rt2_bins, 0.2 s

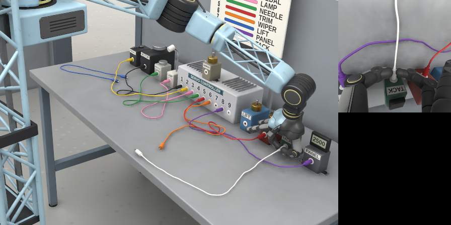R 702 -483 31, 22 21 -95, 10 97 24, 6, tips 0 -16 157, 30 125 157, 0 13 160, -30 124 157. Camera -595 -1159 866, 65 61 -45, 70 -71 4

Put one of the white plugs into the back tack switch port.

0 121 128 127 128 128 128 255 128 120 132 128 127 129 128 137 133 128 127 130
